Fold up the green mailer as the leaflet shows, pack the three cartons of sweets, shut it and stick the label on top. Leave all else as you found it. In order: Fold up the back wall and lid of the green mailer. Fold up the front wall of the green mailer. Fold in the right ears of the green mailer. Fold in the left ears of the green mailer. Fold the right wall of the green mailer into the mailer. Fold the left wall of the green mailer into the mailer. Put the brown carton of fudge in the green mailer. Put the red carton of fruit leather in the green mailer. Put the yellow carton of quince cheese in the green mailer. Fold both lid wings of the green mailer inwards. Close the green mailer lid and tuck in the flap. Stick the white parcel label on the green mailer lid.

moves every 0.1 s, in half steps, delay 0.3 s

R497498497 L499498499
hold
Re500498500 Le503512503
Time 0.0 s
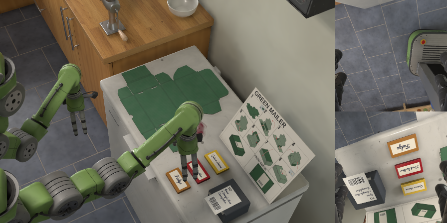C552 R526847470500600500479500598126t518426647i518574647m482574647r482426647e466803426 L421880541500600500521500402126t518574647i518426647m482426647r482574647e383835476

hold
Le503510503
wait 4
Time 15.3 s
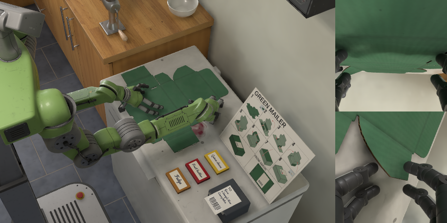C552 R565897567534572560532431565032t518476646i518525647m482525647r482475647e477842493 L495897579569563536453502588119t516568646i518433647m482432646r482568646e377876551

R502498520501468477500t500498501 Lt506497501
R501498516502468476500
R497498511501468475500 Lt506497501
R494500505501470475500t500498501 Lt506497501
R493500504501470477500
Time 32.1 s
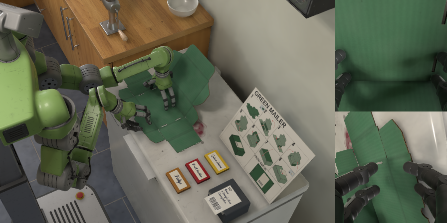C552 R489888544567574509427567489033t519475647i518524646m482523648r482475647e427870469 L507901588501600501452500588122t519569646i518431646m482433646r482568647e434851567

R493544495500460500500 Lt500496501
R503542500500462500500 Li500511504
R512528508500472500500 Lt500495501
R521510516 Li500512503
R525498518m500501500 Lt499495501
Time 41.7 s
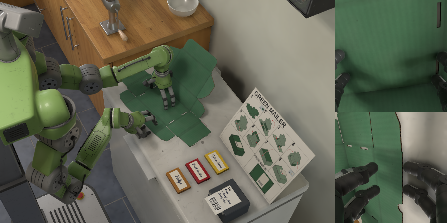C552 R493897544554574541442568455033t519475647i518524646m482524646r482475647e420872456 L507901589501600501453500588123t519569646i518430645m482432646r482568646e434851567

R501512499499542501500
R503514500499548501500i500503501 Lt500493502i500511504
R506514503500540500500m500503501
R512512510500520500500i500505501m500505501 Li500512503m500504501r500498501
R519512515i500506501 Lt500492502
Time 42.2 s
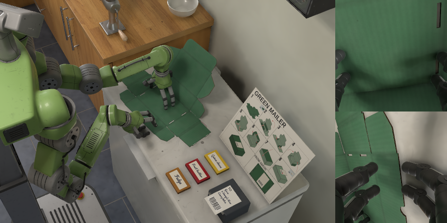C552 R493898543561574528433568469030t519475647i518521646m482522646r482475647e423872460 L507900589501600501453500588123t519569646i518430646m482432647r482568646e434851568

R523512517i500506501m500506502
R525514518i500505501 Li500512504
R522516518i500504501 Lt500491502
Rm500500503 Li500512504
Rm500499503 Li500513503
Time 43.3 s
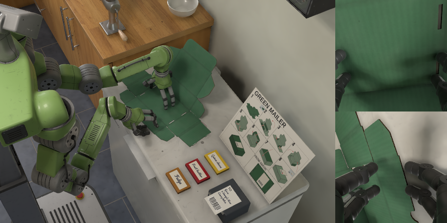C552 R495897543563575521429566476035t519475647i518526647m482527646r482475647e425872464 L507900589502600501452500588121t518569646i518431646m482433646r482567647e434851568

R520498519i500499500 Li500514504
R520488519i500498500m500494502
R522480521m500491500 Lt501491502m500503501r500500501
R519480521504506496500m500486498 Li500515504r500501500
Rm500479496
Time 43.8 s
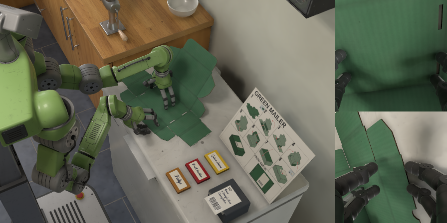C552 R496895544563575520429566475034t519475647i518526647m482534650r482475647e426871466 L507900589502600501452500588120t518567646i518431646m482433647r482566647e434851568

Rm500473495
Rm500470494 Li500516505
Rm500468492
Rm500466491
R515498513m500464489
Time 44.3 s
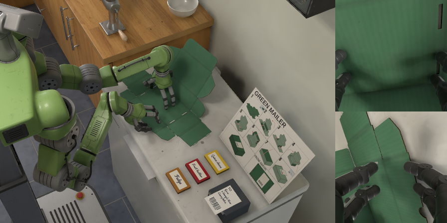C552 R497893545564575519429566476034t519475647i518525647m482540650r482475647e427871468 L507900589502600501452500588120t519567646i518431646m482433647r482567647e434851568

Rm500464488 L487556495t500492502r500501500
Rm500463488 Li500517504m500502501
Rm500464488
Rm500465488
Rm500465488
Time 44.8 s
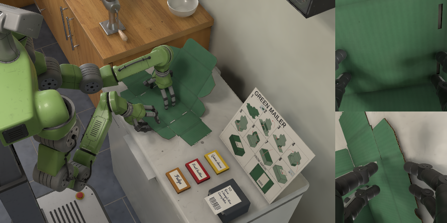C552 R496892545563575519429566475034t519475647i518525647m482531646r482475647e427871468 L507900589502600501452500588120t519567646i518431646m482433647r482568647e435851568

hold
R518500513m500474492 Lt500491503
R512494508m500502504 Lm500502500
R506480503m500521510
R507474505m500525510 Li500518504
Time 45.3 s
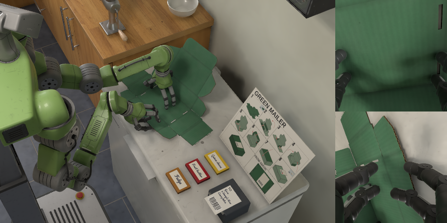C552 R498892546564574520429567478034t519475647i518525647m482498636r482475647e427871469 L508900589502600501451500587120t519568646i518432646m482433647r482568647e435851568

R510474507m500518505 Lt499491502m500501500
R515478511 Li500518505
R517484512 Lm500501501
R511492509 Lt499491502
Rm500501500 Lr500499500
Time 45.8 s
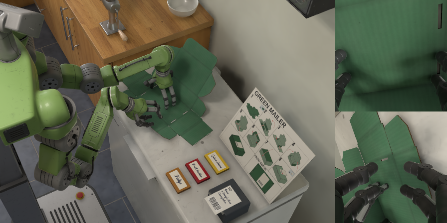C552 R499885547565573520430568479034t519475647i518525647m482523646r482475647e429870472 L508900589501600501451500587120t519568647i518432646m482433646r482568647e435850568

R504502502 Li500519505
hold
Lt499492502
Li500520505
R501504504 Lt498492502
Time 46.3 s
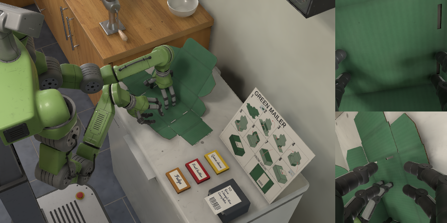C552 R500883548565573520430568479034t519475647i518525647m482524646r482475647e430869473 L508900589501600501451500587120t519567647i518431646m482432647r482567647e435850568

hold
hold
R499514496500482500500 Li500520505
R492524488500464500500 Li500521505
R489528485499458501500 Lt499492502
R489530488500460500500
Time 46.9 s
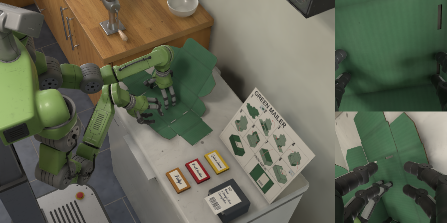C552 R499885548564573523431568475034t519475647i518525647m482524646r482475647e429870471 L507900589501600501451500587120t518567647i518431646m482432647r482567647e435850568

R492536491500466500500
R495540494500474500500 Li500521504
R500540497500484500500
R504538502
R511524509 Li500521504
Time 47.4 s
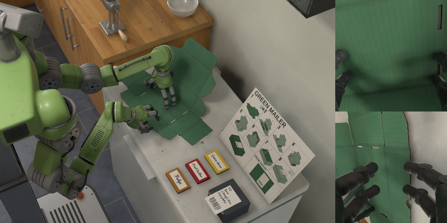C552 R496892545554574541442568455034t519475647i518525647m482524646r482475647e423871460 L507900589501600501451500587120t518568647i518432647m482433647r482568647e435850568

R515510513 Lm500501500
R515494511
R514482509i500501500 Li500522505
R515476513
R516474515i500498499m500498500
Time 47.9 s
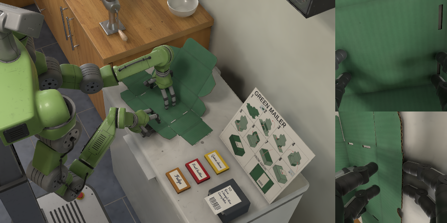C552 R497897546552574544444568452034t519475647i518525647m482525646r482475647e422872459 L508900589501600501451500587120t518568647i518432646m482433646r482568646e435851568

R519474515
R522478518i500495499m500495500
R525480521 Lt499491502
R526486522i500494499m500494499
R523500519i500493499m500493499 Lm500500501
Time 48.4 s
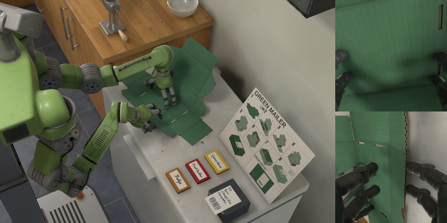C552 R500890548551574544444567452037t519475647i518528647m482528647r482475647e425871464 L508900589501600501451500587120t518568647i518432646m482433646r482568646e435850568

R519512515i500493499m500493499 Lt500490502
R514512512i500493499m500493499
R510504507 Li500523505
hold
hold
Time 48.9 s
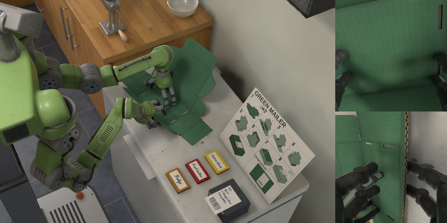C552 R503890552551574544444567451034t519475647i518525646m482525647r482475647e428871468 L507900589501600501451500587120t518568646i518432646m482433647r482568646e435851568

R507502505t500503500i500498500m500497499r500503500
R503504503t500505500i500499500m500499500r500505500
R503506503t500505500i500501500r500505500 Lr500500501
R503506503t500505500m500499500r500505500 Li500524506
R501506501t500505500r500505500
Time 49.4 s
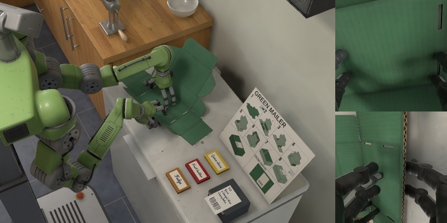C552 R503891551552574544444568452031t519478647i518525647m482525647r482477647e428871467 L508900589502600501451500587120t519568646i518432646m482433647r482568646e434851568

R501506501t500505500i500499500m500498499r500505500 Li500524505
R501506501t500505500i500499500r500505500 Lt499490503r500499500
R501506501t500505500m500498500r500506500 L485552495m500499499
R501506501t500505500i500499500m500499500r500506500 L485536495
R500506500t500505500r500506500 L485516495
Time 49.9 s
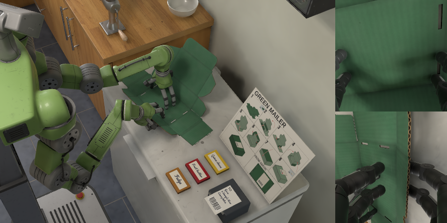C552 R502892551552574544444568452026t519485647i518527647m482527647r482484647e427871466 L508900589502600501451500587119t519568646i518432647m482433647r482568647e435851568

R499504499t500505500r500506500 L485496495t500491502
R493502498500502500500t500505500r500506500 L487482495i500523504
R480500496500506500500t500502499i500495499m500494499r500504498 L490484498503504500500t501504499i500516502
R469500496500512500500t500508495i500483495m500483494r500513492 L494492500497502497500t501508498i500504500
R468500497500514500500t500517490i500470488m500470488r500525484 L497500500497502497500t500508498i500494499
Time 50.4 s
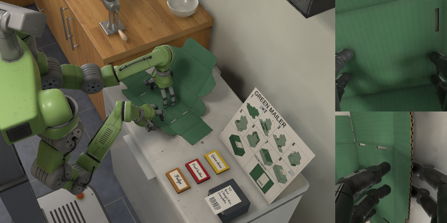C552 R502894551552574544444568452018t519494647i518527647m482527647r482493647e426872465 L506898588498600502452498588094t518558649i518449651m482432646r482567647e434850567

R468500497500514500500t500521488i500467485m500467484r500529481 Li500483497
R468502497500516500500t500516490i500474487m500472486 L497502500500500500500i500480496
R468502497500516500500t500515491r500524484
R468502497500514500500t500514491e503506500 Li500492498e500498500
R470502497499512501500 L499500499
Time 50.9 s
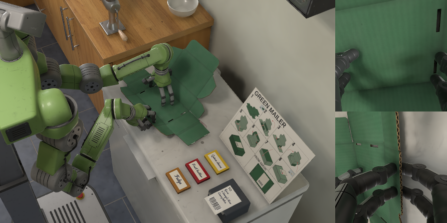C552 R494893550557573537438568460000t519502642i518515644m482516644r482503642e424871462 L506898589500600500453500588111t518567647i518440649m482432646r482567647e433850567

R482500498499508501500 L499510499501500501500
L499522499503500500500
L497530497504500502500
R500500500 L497532497
L497538497506500503500
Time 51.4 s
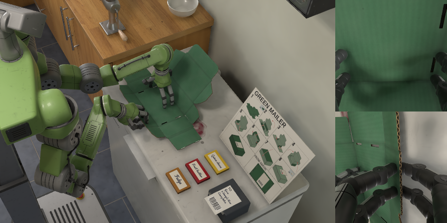C552 R488893549560573531435568466000t519502642i518515644m482516644r482502642e424872461 L506900589500600501453499588120t518567647i518431646m482432646r482567647e433851567

L494546497i500503501m500501501
L494546497505498506500
Rr500525482 Li500504502
Lt500499500i500505502
hold
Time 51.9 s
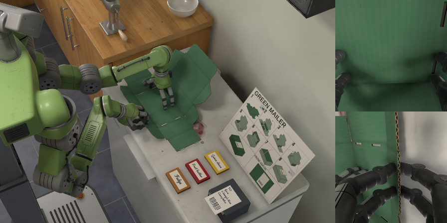C552 R488894549560573531435568465000t519501643i518514644m482515644r482502643e424872462 L506901589501600501454499589122t518568646i518430645m482432646r482568647e434851567

Rt500512493i500481491m500479490r500520487
R504492502501498501500t500504498i500493498m500493498r500507497 Li500506503
R508488503t500499500i500501500m500501500r500499500 Lt500498501m500501502
R513488505500498500500t500499500r500499500 Li500507503
R515490505499496501500t500498499i500501499m500501499r500498499
R515492505t500497500i500500499m500500499r500497500 Lt500497501m500502501
R518492505500498500500t500491501i500504500m500504500r500491501 L494548497i500508502
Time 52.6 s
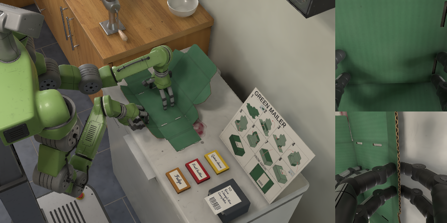C552 R489893549560573532435568465001t519500644i518517645m482518645r482501643e425872463 L506901589501600501454500589122t519569646i518430646m482432647r482568647e433851567

R518494505500498500500t500481503i500512501m500511500r500480503
R521492505t500481503i500515501m500514500r500480503 Lt500497502
R531486507500498500500t500487502i500513501m500513500r500484502 Li500509503r500499500
R542480510t500494501i500509500m500508500 Lt500496502
R553482513i500503500 Li500509503
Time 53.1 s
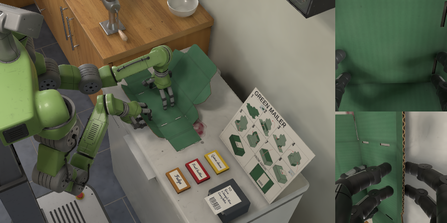C552 R491890550559574533436568464027t519486645i518529646m482529646r482488645e425872465 L506901589502600501454500589122t519569646i518431646m482432647r482568647e434851567

R563490515499504501500t500498500i500498500m500497500
R567500517500510500500i500494501m500493501 Li500510503
R567512520500512500500i500492501m500491501 Lt499495501
R559524519500510500500i500491500m500489501 Li500511503
R549528518499508499500i500492499m500488500r500499500
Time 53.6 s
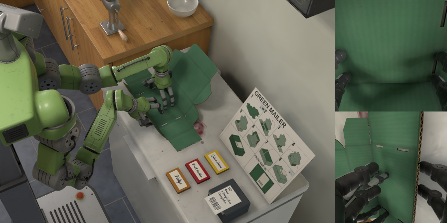C552 R502886553559574532435567464052t519476647i518543646m482544646r482476646e431870473 L506900589501600501454500589122t519569647i518431646m482432647r482567647e434851567

R533522513m500486500
Ri500497500m500484500 Li500512503r500501500
Ri500497500m500481500 Lt500494501
Ri500496500m500480500
Ri500496500m500478500 Li500512504
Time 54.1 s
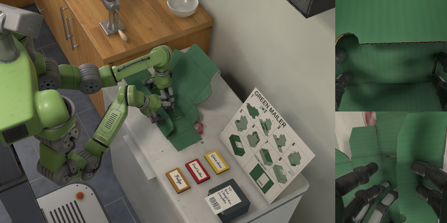C552 R511888556560575529432566468042t519475647i518533646m482544646r482476646e435870479 L507900589502600501453500588122t518569646i518431646m482432647r482567647e434851567

Ri500495500m500477500 Lt500493502i500513504
Ri500495500m500476499
Rm500477499
Rm500479499 Li500514503
R517512506t500497500i500502500m500486500r500497500 Li500512503r500499500
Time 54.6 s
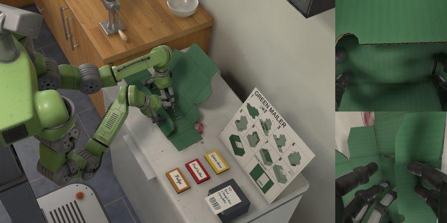C552 R511889555559575529432566467036t519475647i518528646m482539646r482475646e435869479 L507901589502600501452500588122t518569646i518431646m482432647r482568647e434851568

R514494501501502499500t500491500i500508500m500498501r500491500 Lt500491501i500510501m500507500r500493500
R510470491500500506500t500487500i500513500m500510503r500487500 Lt500486501i500514501m500512500r500488500
R501456472498498515500m500515502 Lt500487501m500513500r500487500
R492452450498494524500m500517501 Lt500486501i500518502m500517501r500485501
R487464430494492532500m500515500 Li500519503m500519503r500483502
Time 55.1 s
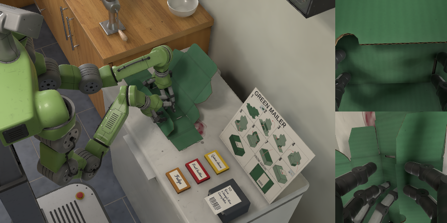C552 R512887555559575529432566468044t519469647i518529646m482525646r482470646e436869479 L507901589501600501452500588122t519568645i518430645m482432646r482567646e434851567

R483480417493490539500m500511499 Lt500487502i500520503m500520503r500495502
R492498415493488545500m500505499 L493528498503498506500t500488502i500521504m500521503
R509510418491486552500m500499499 L496508501501494504500t500487502i500521504
R535526438492486556500m500496499 L496492504500488503500i500520503m500520503r500495502
R557544458492486556500m500495499 L493480504499480501500t500496501i500517502m500516502
